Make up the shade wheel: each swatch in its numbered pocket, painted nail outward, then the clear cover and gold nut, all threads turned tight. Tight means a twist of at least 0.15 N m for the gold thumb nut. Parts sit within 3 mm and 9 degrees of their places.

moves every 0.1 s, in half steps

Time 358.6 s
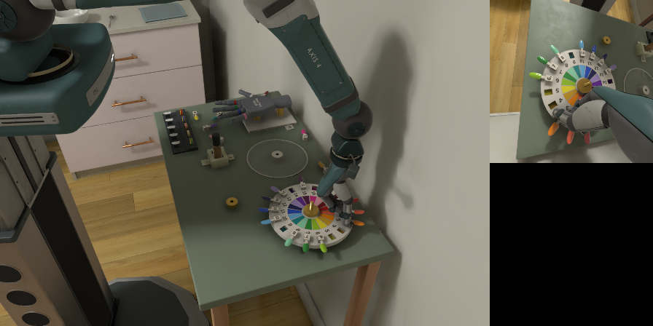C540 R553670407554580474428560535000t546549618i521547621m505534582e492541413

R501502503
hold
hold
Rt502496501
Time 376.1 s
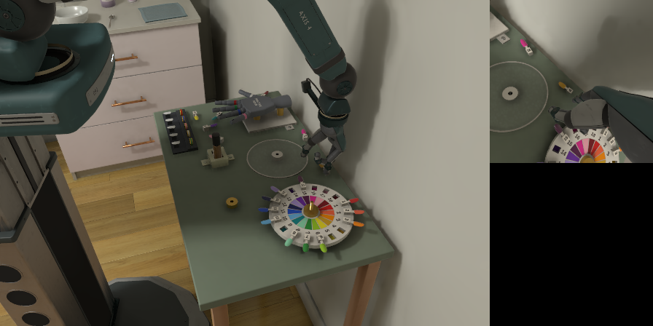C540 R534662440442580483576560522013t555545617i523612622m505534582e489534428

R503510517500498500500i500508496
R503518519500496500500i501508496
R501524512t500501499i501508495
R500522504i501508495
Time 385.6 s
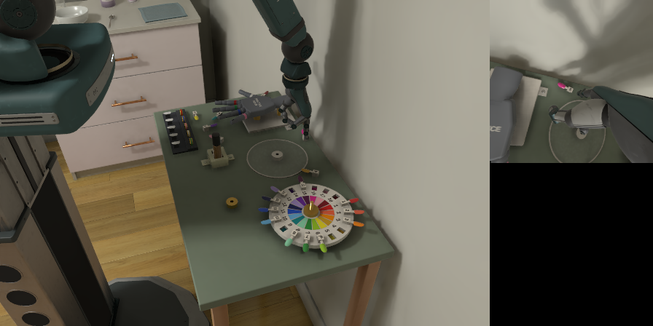C540 R519662486441580514578560482021t555546615i524631610m505534582e480533453

R520502520
R521510522500498500500
R518520519
R510524511t500499500
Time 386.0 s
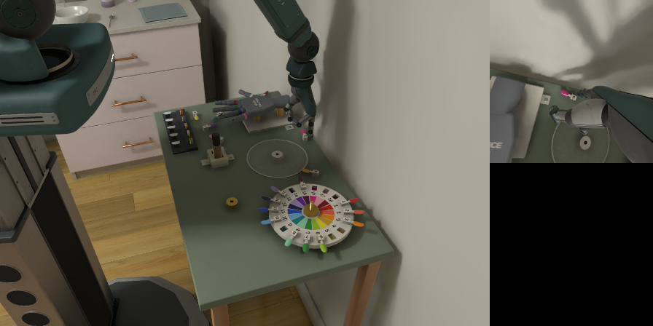C540 R523664490441580513578560482021t555547615i524631610m505534582e480539454

R503520503
R494512499
R486502498
R479500497
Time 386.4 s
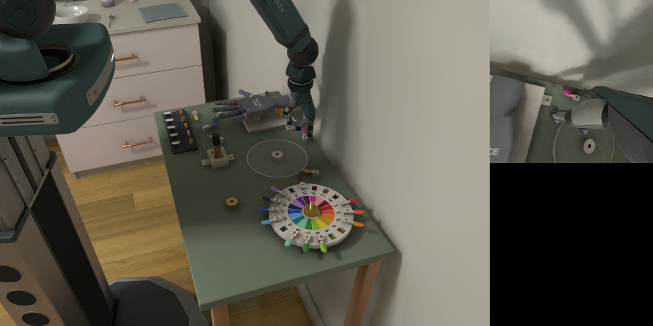C540 R522667490441580513578560482022t555546615i524631610m505534582e480541455

R477500498t500501500
R472500499
R474498499
R479498497
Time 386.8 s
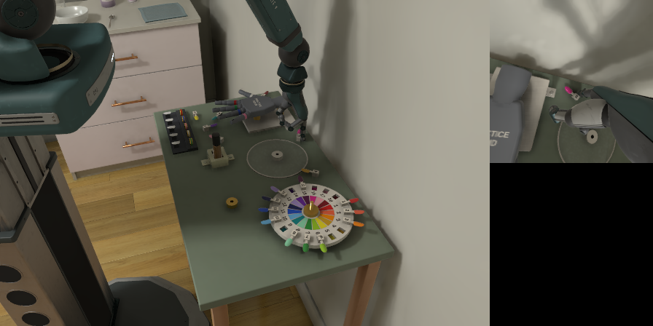C540 R517667490441580513578560482021t555547615i524631610m505534582e479537456

R486500498t500499500
R492500499
hold
hold
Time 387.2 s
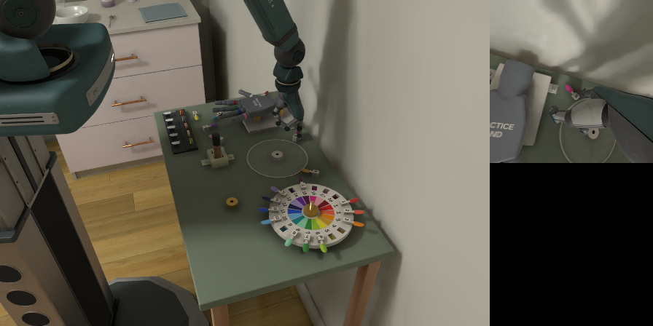C540 R515667490441580513578560482022t555546615i524631610m505534582e478536456

Rt500501500
hold
R504490500
R505480498
R501472492t500499500
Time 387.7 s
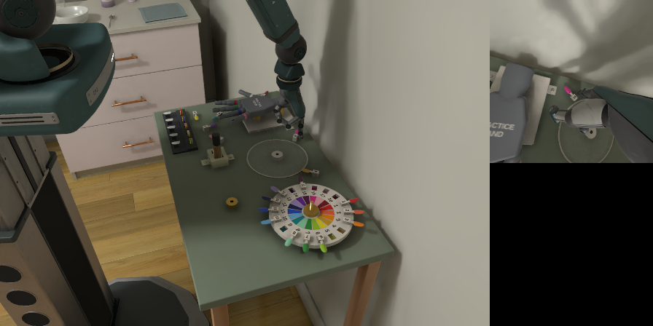C540 R516664490441580513578560482021t555547615i524632609m505534582e478535456

R498470486500502500500
R497482483
R497498483500502500500
R498506490500502500500t500501500
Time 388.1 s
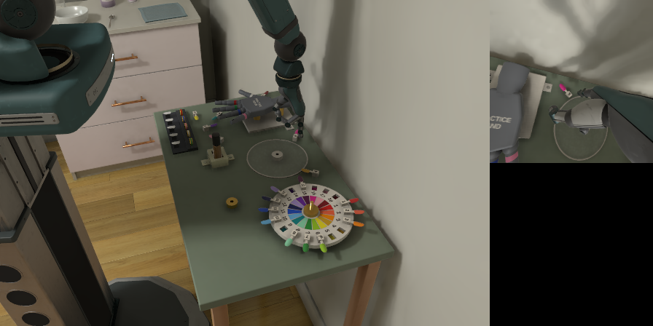C540 R515661486442580514578560481022t555546615i524632609m505534582e478530454

hold
R500502500
Ri500501499
Rt500499500
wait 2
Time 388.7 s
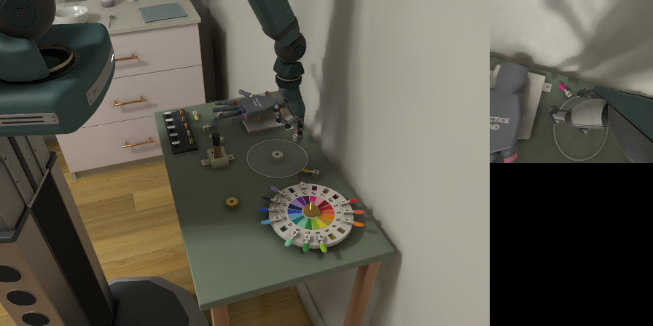C540 R515662486442580514578560481021t555546615i524631610m505534582e478531454

R500492500
R500480500t500501500
R499462502
R495450507
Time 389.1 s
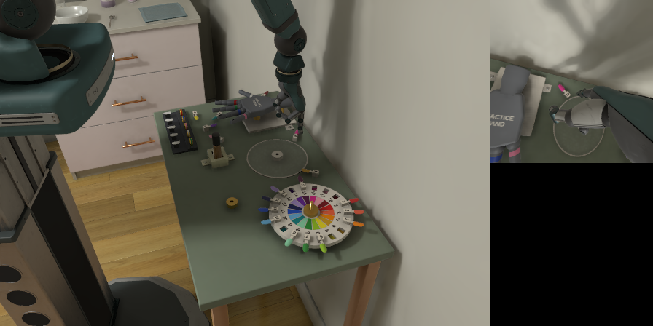C540 R515658486442580514578560481021t555546615i524631610m505534582e477527454

R487440529
R476442555500498500500t500499500
R465456585500496500500
R452474608
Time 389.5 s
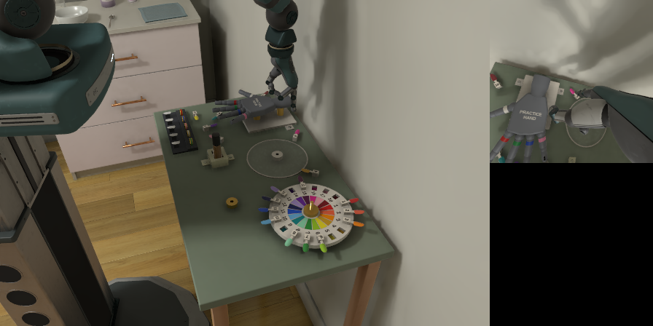C540 R509646500442580514578560482021t555546615i524631610m505534582e471520458

R449488622500498500500
R446496623500498500500t500501500
R447502621
R447510619
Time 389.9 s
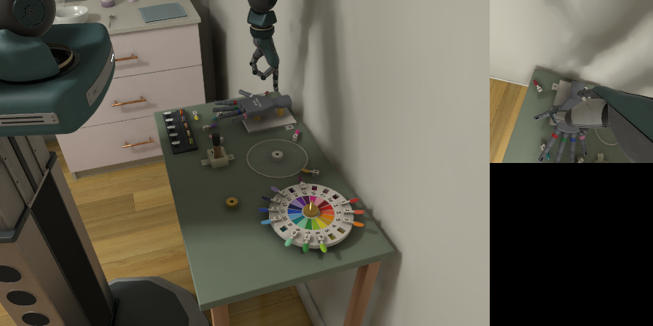C540 R499645523441580513578560483021t555546615i524631610m505534582e463525471

R454526609
R461540588t500499500
R476554555
R489560526
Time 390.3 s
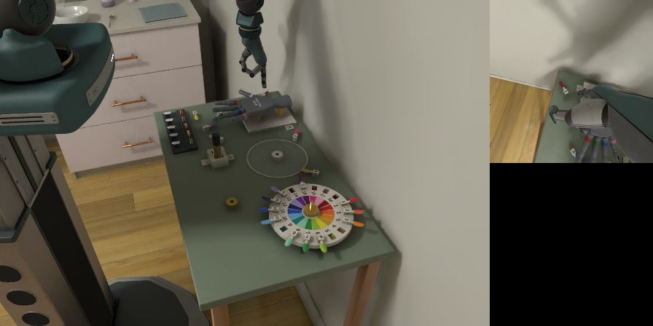C540 R491655542441580512578560483021t555546615i524631610m505534582e457539480

R499552508
R501536503t500501500
R500520500
R500508500
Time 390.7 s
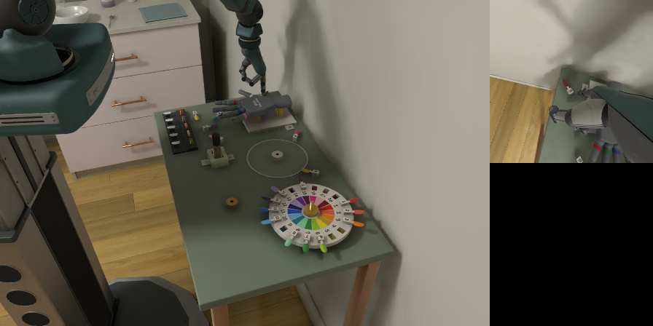C540 R491662543441580513578560483021t555547615i524631610m505534582e457547481

R501504498
Rt500499500
hold
hold
hold
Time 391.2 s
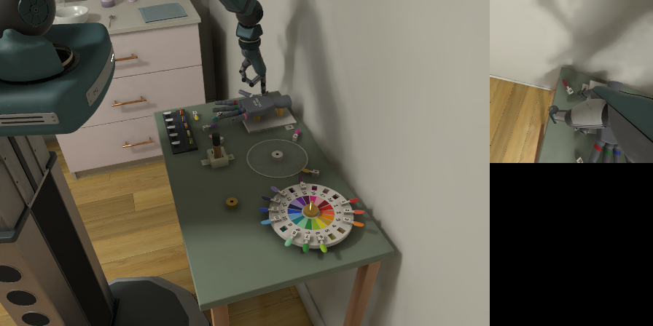C540 R491662543441580513578560483022t555546615i524631610m505534582e458548481

R503498503t500501500
R508500508
R510510511
R512520512500502500500
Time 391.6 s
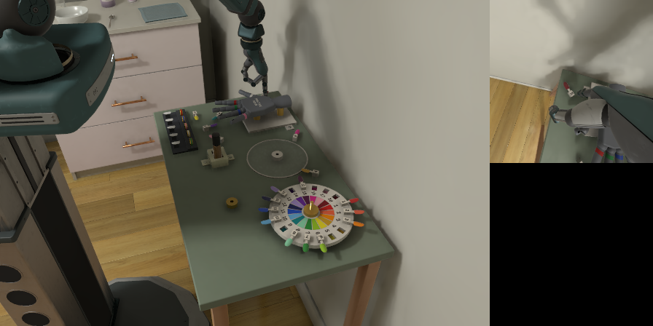C540 R492663545441580513578560483021t555547615i524631610m505534582e458551481

R509524509t500499500
R503520503
R494512504
R487504505
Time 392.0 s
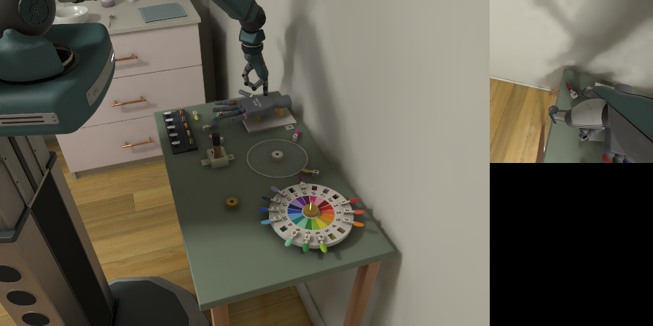C540 R492667546441580513578560482022t555546615i524631610m505534582e458557481

R481500509t500501500
R476498509
R478500506
R486500502
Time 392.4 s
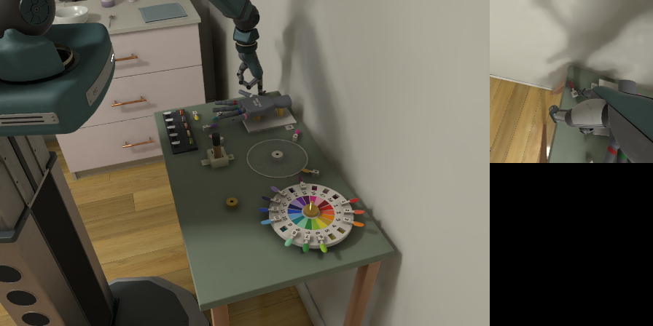C540 R488667548441580514578560482021t555547615i524631610m505534582e456555482

R493500501t500499500
hold
hold
hold
R503490499t500501500
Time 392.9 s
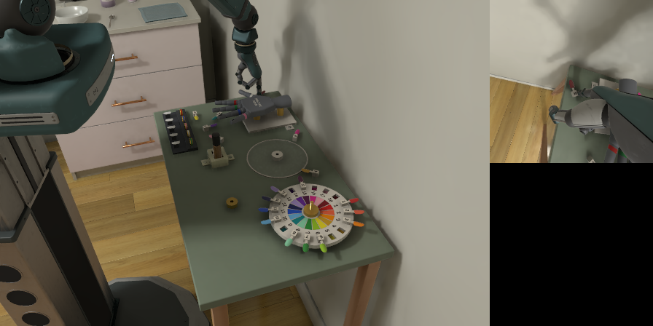C540 R487667548441580514578560482022t555546615i524631610m505534582e455555483

R506478496
R510470491
R512472488500502500500
R514484489500504500500t500499500
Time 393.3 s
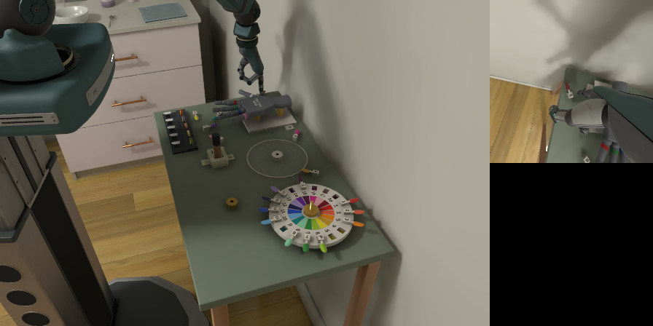C540 R489662547442580514578560482021t555547615i524631610m505534582e456550482

R511498490
R508504492
R502504496
hold
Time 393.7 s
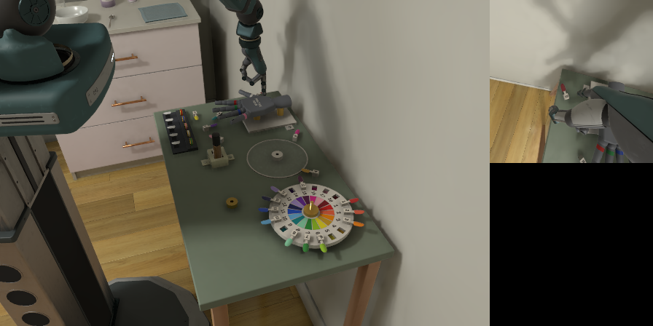C540 R491662545442580515578560481022t555546615i524631610m505534582e457549481

Rt500501500
R500500500
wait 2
R500490500
R500478500t500499500
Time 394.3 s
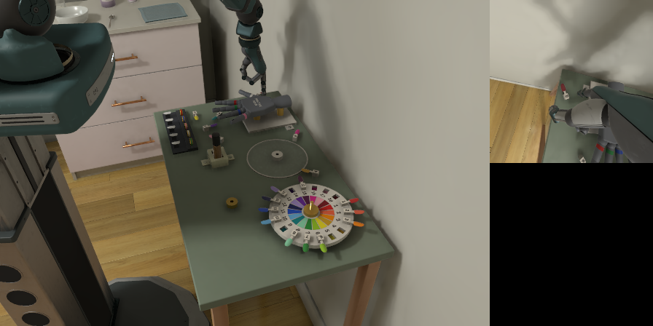C540 R491660545442580515578560481021t555547615i524631610m505534582e457549481

R499460497
R494446489
R480440465
R467444437
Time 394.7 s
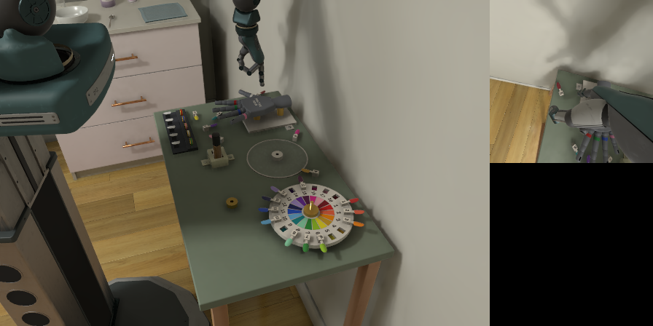C540 R488650540442580515578560481022t555546615i524631610m505534582e456536480

R451458408499498502500t500501500
R440476388499496502500
R433490379
R432498376
